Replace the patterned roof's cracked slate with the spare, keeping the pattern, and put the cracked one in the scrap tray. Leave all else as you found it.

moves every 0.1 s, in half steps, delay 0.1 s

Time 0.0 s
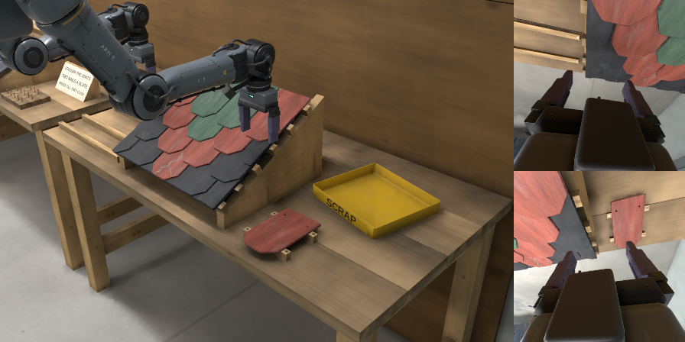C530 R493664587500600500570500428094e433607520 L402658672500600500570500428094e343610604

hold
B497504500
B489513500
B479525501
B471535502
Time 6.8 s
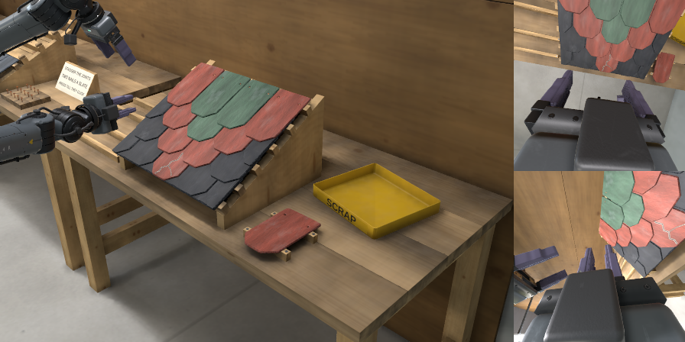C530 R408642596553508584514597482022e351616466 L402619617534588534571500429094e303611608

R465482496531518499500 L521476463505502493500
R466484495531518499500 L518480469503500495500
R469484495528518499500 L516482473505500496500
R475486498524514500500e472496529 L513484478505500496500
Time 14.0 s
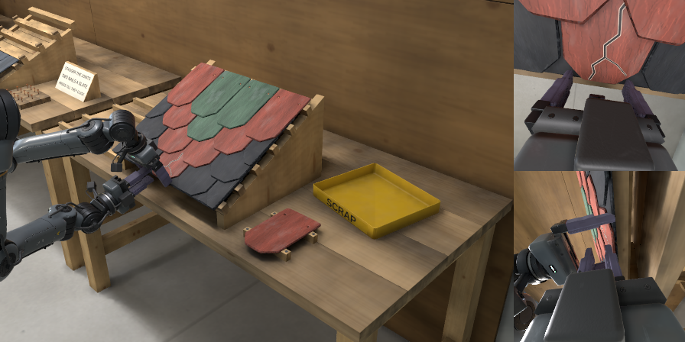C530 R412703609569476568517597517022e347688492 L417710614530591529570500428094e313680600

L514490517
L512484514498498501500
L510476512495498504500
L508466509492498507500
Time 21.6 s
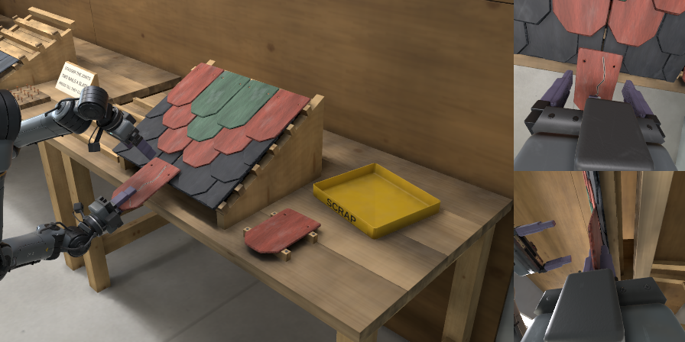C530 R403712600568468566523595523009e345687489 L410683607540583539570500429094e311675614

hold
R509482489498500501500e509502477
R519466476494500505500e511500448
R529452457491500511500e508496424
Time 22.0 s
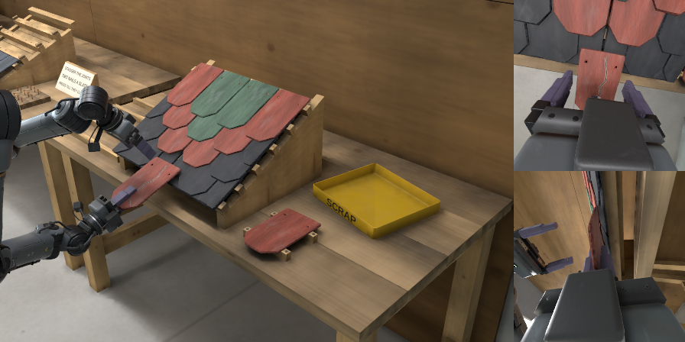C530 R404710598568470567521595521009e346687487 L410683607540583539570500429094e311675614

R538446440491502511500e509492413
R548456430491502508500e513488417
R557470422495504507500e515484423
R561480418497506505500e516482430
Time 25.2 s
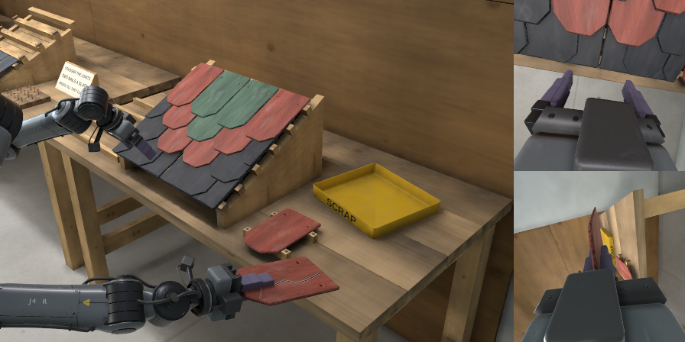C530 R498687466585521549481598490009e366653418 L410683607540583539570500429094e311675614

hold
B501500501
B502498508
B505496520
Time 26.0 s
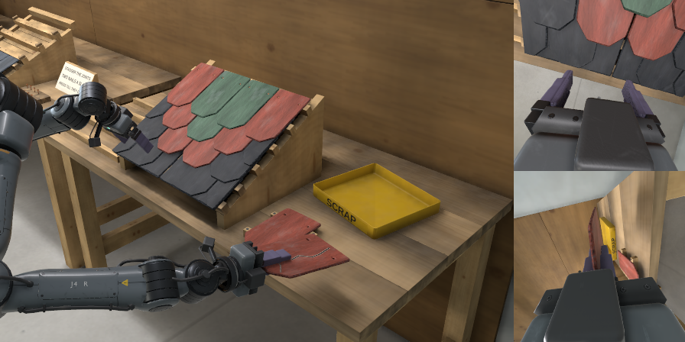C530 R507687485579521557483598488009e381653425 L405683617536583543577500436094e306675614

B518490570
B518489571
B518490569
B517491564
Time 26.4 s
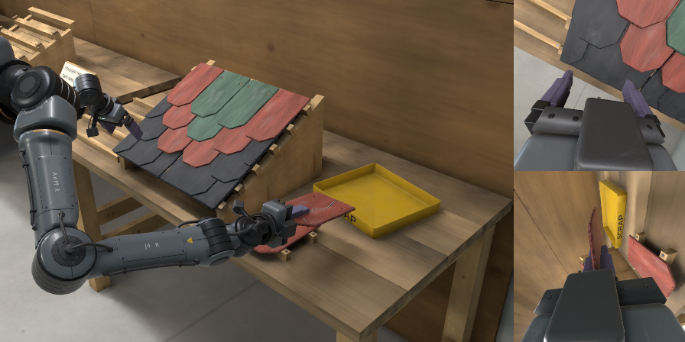C530 R521687535564521574486598484009e409653443 L391683638525583550590500456094e296675612

B514492557
B511493546
R499498496499500498500 B508495533
B505497519
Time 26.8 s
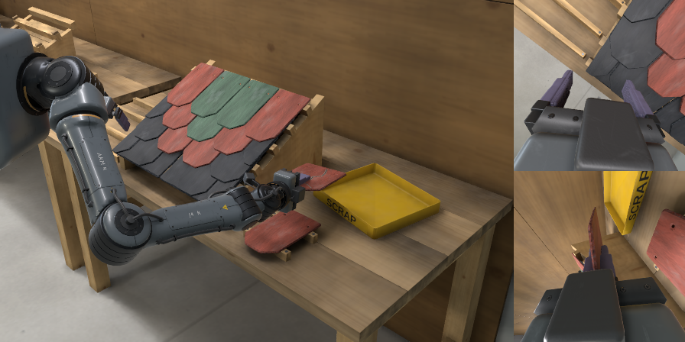C530 R523687569551521583489598482009e429653463 L378683651516583554596500471094e289675609

hold
hold
hold
hold
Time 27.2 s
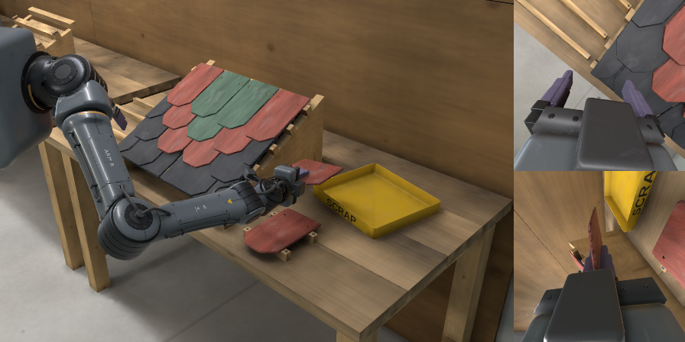C530 R523687574549521584490598481009e432653467 L377683652515583554596500473094e287675608

hold
hold
R502498500502500500500
hold
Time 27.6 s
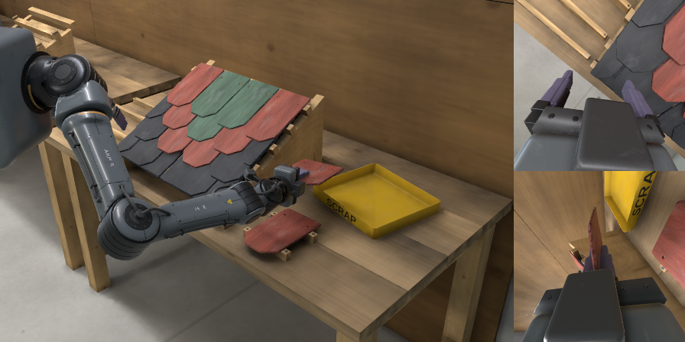C530 R523687573549521584490598481009e432653466 L377683652515583554596500473094e287675609

hold
R518500511498506502500
R541504520496514503500
R561506533495522505500
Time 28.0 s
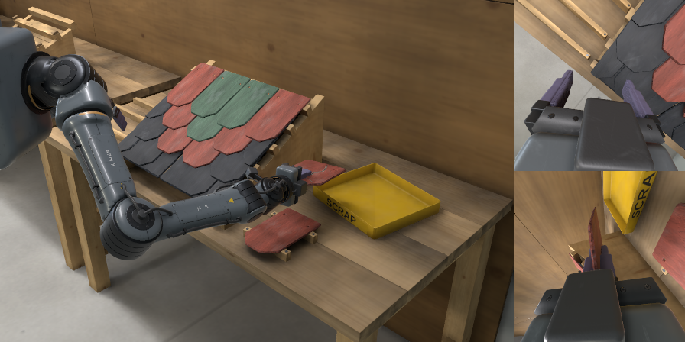C530 R525687575552523582487597481009e433654467 L376683652515583554596500473094e287675609

R573508539493526507500
R582508543493528507500e557516560
R584508543492530510500
R584508543492530510500
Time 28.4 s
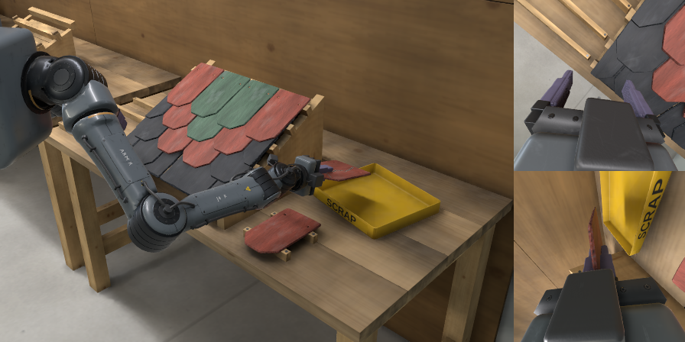C530 R542690584566531569478595479009e443658479 L376683652515583554596500473094e287675609

R582510545491530508500
R582518545491528508500
R580524543492524510500e555496595
R571538537492516510500
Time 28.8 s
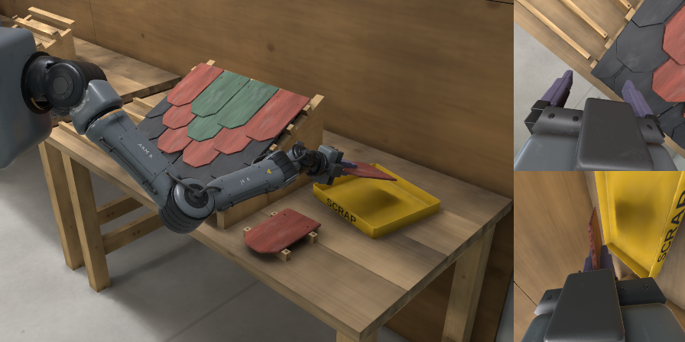C530 R558693592575540553467592478009e455661497 L376683652515583554596500473094e287675609

R561550531494508509500
R543552524496502509500
R531546520495500507500
R521538514
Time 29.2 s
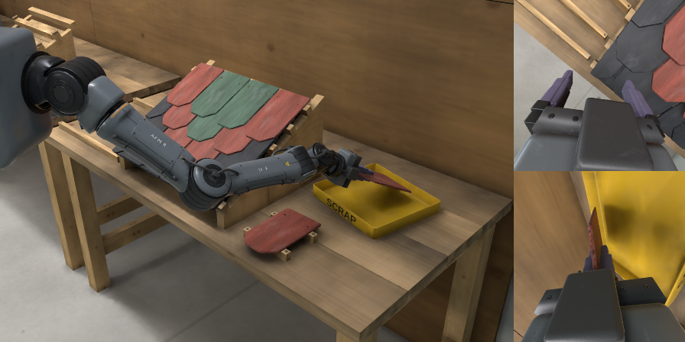C530 R571703599576548544458588476009e463659516 L377683652515583554596500473094e287675609

R514532509
R511526506
R511516506
R511508506
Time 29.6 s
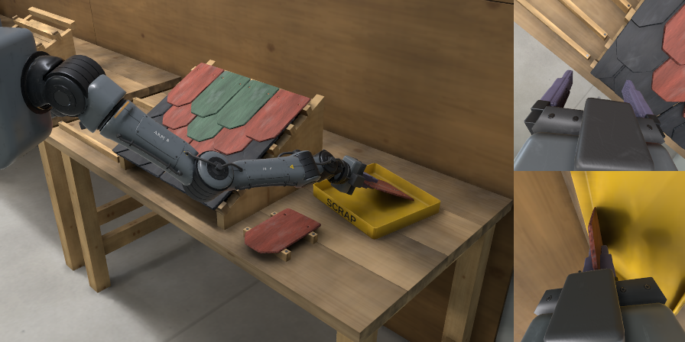C530 R575711602575550544457587475009e464659525 L376683652515583554596500473094e287675609

R509508504498500502540
R507506503496500503540
R505502503496500503540
R502498502498500502540
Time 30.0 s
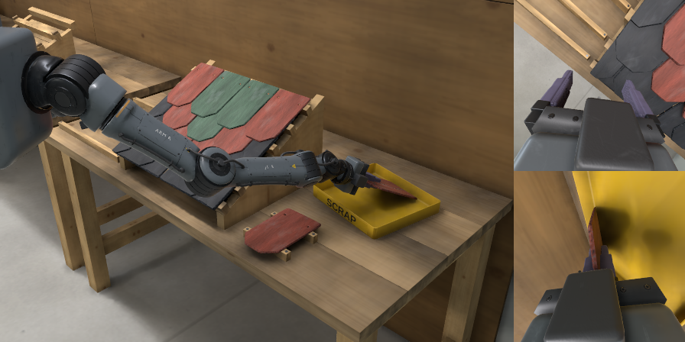C530 R577711603575549544458587475009e465658528 L377683652515583554596500473094e287675609

R504492501498500502540
R502484502497500505540
R500484500494502509528
R493490495491500516500
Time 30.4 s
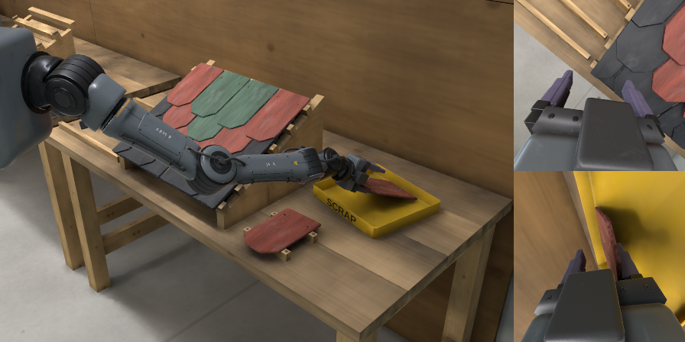C530 R578709603574552543456586474063e466657529 L377683652515583554596500473094e287675609

R486496493488500523500
R481508487485500527500e519474504
R475518487481500530500
R472526483480500533500
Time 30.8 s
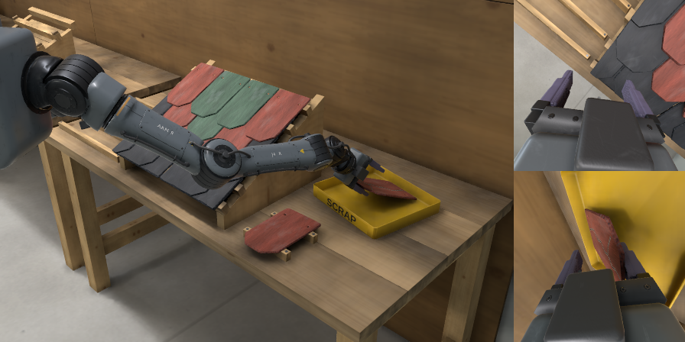C530 R574710601564568537441574466070e469653529 L377683652515583554596500473094e287675609

R472532483482500532500
R475534485483500530500
R477532486483500528500
R480526490486500523500
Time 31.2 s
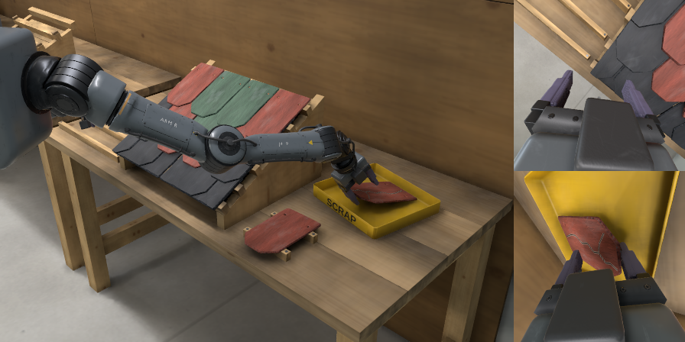C530 R569716598548583528428556458070e472648536 L377683652515583554596500473094e287675609

R482522493491500518500
R484520493494500511500
R487512494
R488494492
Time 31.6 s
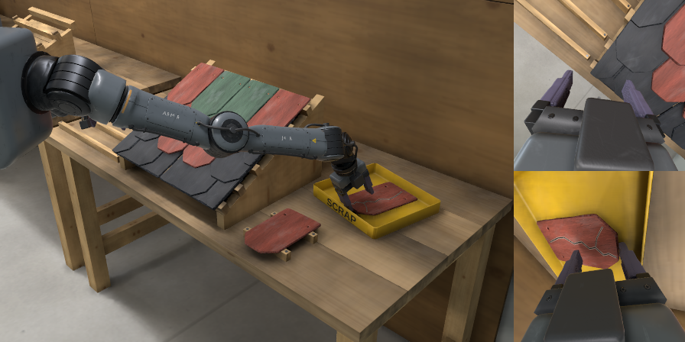C530 R565721596536591521422542454070e473643545 L377683652515583554596500473094e287675609

R490480492
R495482495
R498494498
hold
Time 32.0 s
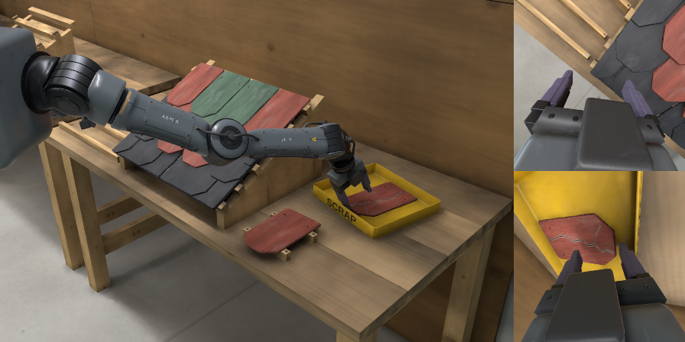C530 R563719595536591521422542454070e473645540 L377683652515583554596500473094e287675608

hold
R493480495
R484454491502500500500
R475430487505500493500
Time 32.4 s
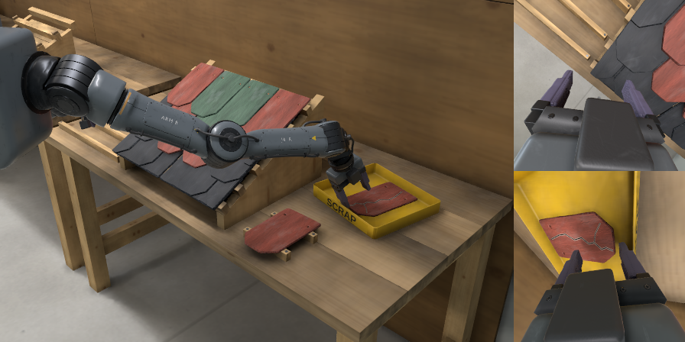C530 R562716594536591521422542454070e473646538 L377683652515583554596500473094e287675609

R468416484507500486460e479538427
R467418486512498479460e458560431
R463432487517494474460e441574436
R446460486522488475500e417588441
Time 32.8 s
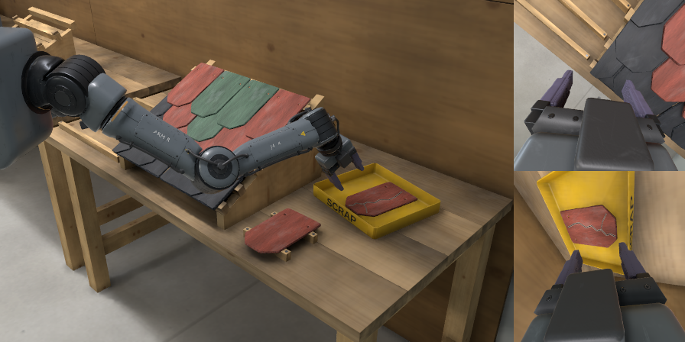C530 R555698591547584528428555457070e468654523 L377683652515583554596500473094e287675608

R431486481522484477500e400586438
R418504479522480477460e396570429
R413510481522476479500e395554423
R411512481522476479500e394542429
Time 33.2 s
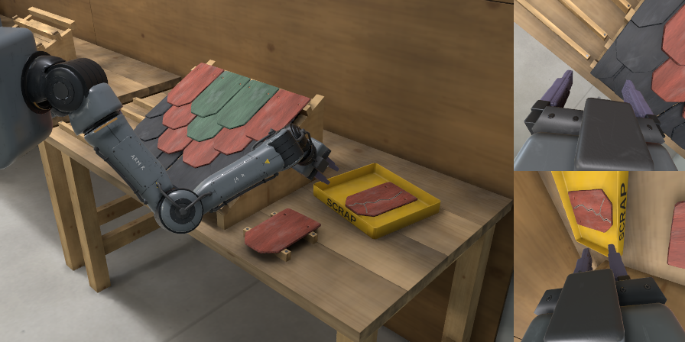C530 R539696587555569547445573459030e449671508 L377683652515583554596500473094e287675608

R411512483522476479500
R411512483522476479500e396518437
R411512481522476479500e401506440
R409512481522476479500
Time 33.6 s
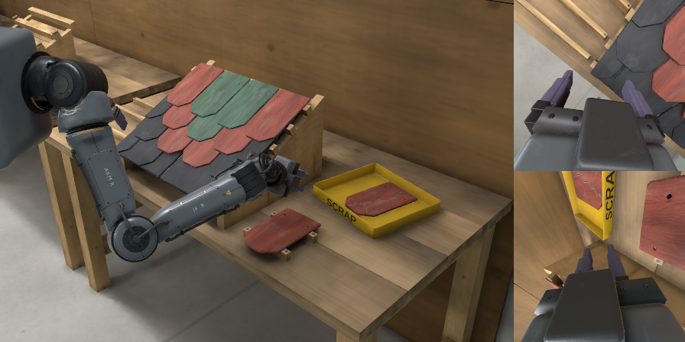C530 R520698583554551567464586464026e426678493 L377683652515583554596500473094e287675608

R409510481523476481500
R415510484521476482500
R426508484517480484500
R442506487514484487500
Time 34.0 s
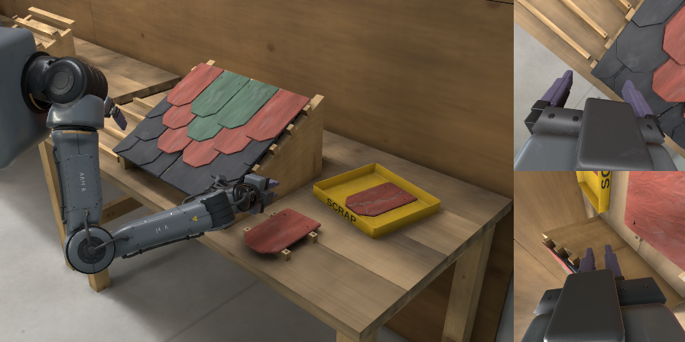C530 R501700578546532583483595473021e405678485 L376683652515583554596500473094e287675609

R460504492511488492500
R479504496
hold
R500500502
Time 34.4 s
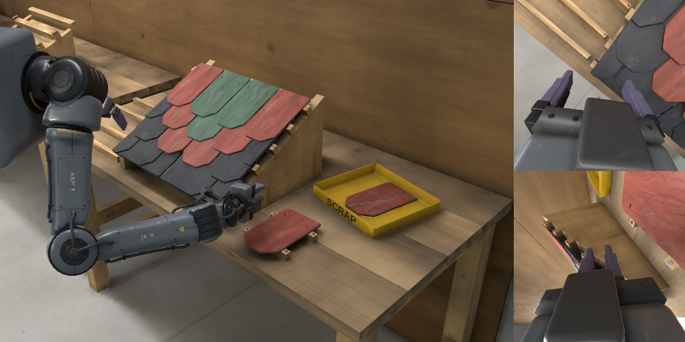C530 R493701577542525587489597478021e397676482 L377683652515583554596500473094e287675609

hold
B500500499
B498501492
B495504480
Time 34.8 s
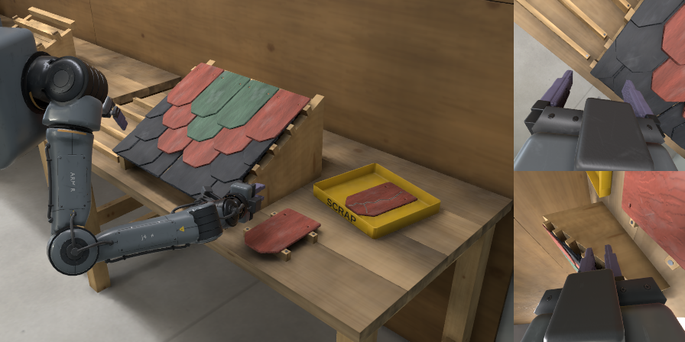C530 R493701576542525587489597478021e397677482 L377683652515583554596500473094e287675609

B492506465
B490508452
B488510441
R500500500499500498500 B486512434
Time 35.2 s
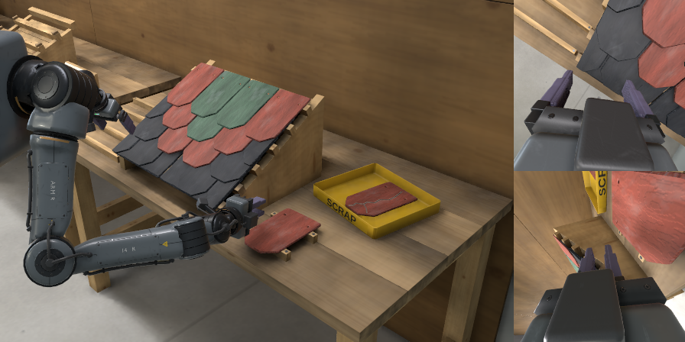C530 R493701555552525581486597479021e389677474 L387683643522583552592500462094e292675611

B485513429
B485513428
R500500500 B485512430
B486511436
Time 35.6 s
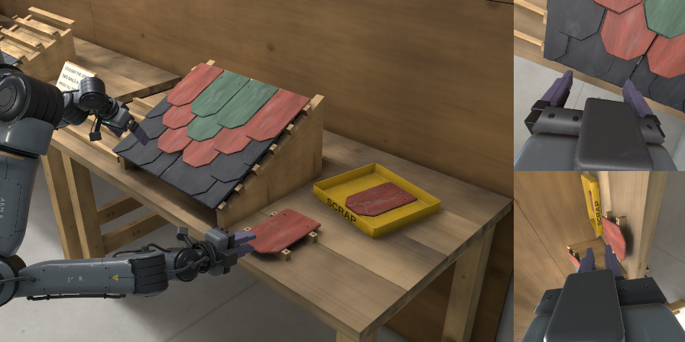C530 R486701516569525568483597482021e367676460 L401683625532583546582500443094e302675614

B488510444
B491508455
B493505468
B496503483
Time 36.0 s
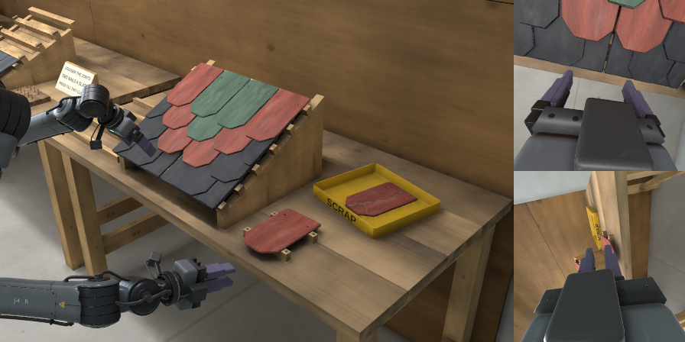C530 R477701490578525557480597485021e348676452 L409683611538583541572500431094e310675615

hold
hold
hold
hold
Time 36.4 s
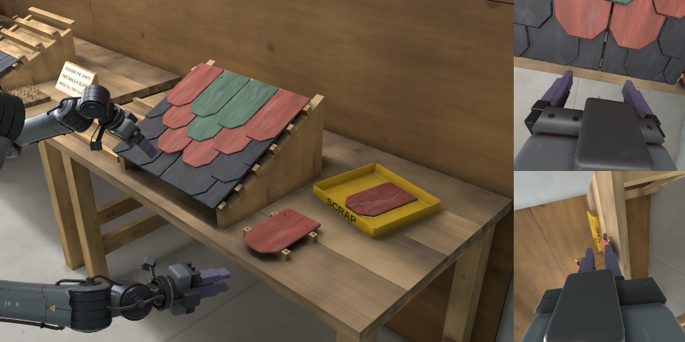C530 R475701486580524555480597486021e344677451 L411683609540583540570500429094e311675615

hold
hold
hold
R501508520502498499500
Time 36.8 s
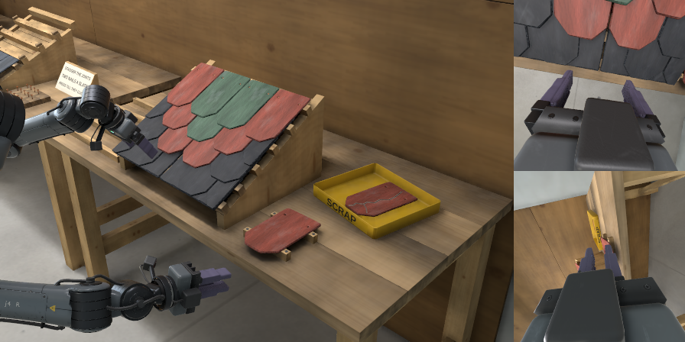C530 R475701486580525555480597486021e344677451 L411683609540583539570500429094e311675615

R503516540503496495500
R504524563506494492500
R506530577508492491500
R507534584509490489500
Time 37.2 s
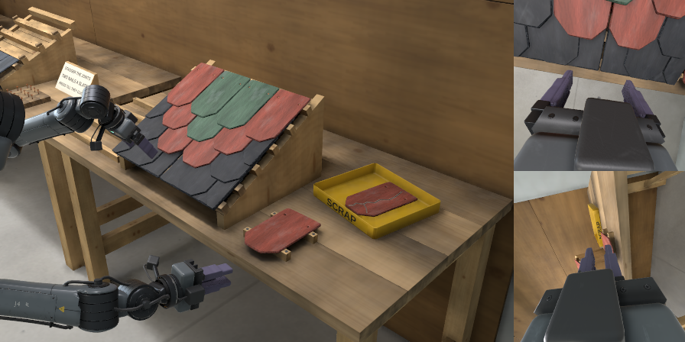C530 R475705496579519559485598489021e346679455 L411683609540583539570500429094e311675615

R505536588509490489500
R504536587509490489500
R504534587508490491500
R506534587508490491500
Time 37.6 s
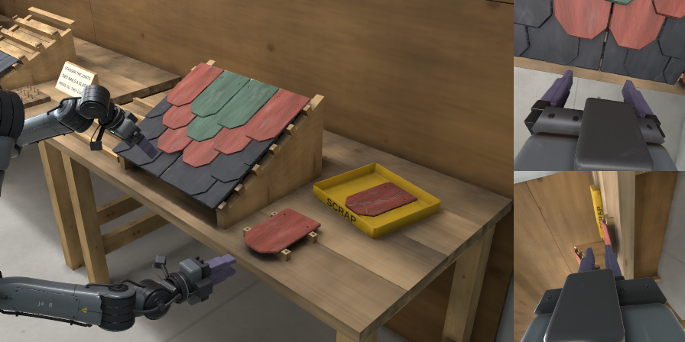C530 R476712513576509565493600494021e351684464 L411683609540583540570500429094e311675615

R511534583508492491500
R520530570505494493500
R529524555
R529516536502500499500
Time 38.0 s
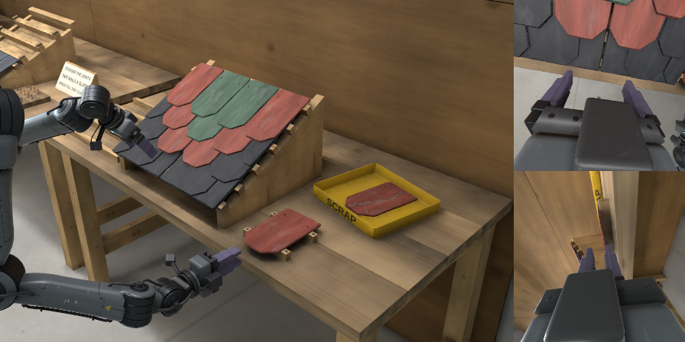C530 R480720532572501570500600499021e360687471 L411683609540583540570500429094e311675615

R521510521
R511506509
R504502502
hold
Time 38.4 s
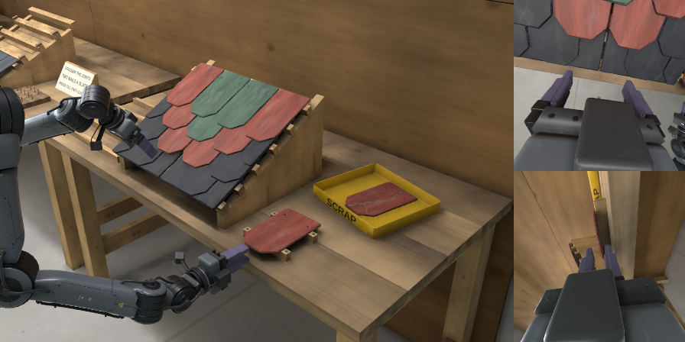C530 R484722537572500570500600500021e366689475 L411683609540583540570500429094e311675615

hold
R508500506
R516500515
R528498526
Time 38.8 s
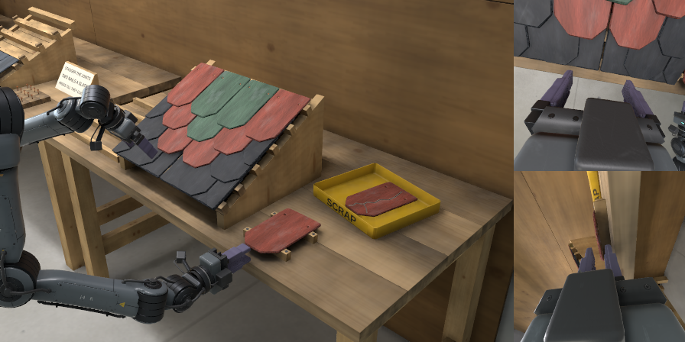C530 R485722538572500569500600500021e366689475 L410683609540583539570500429094e311675615

R533500532
R532500534
R528500529
R523500520
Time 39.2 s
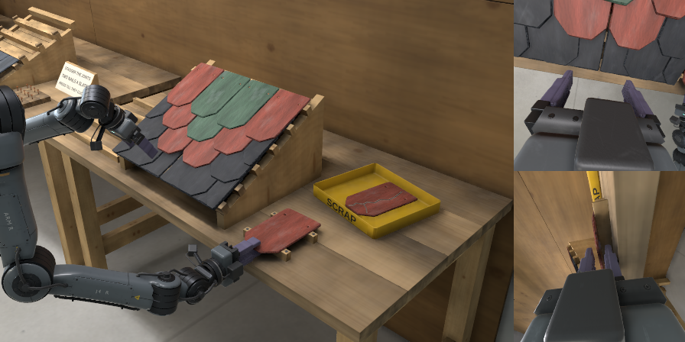C530 R492721545572500570500600500021e373689479 L411683609540583539570500429094e311675615

R516500513
R507502508
hold
hold
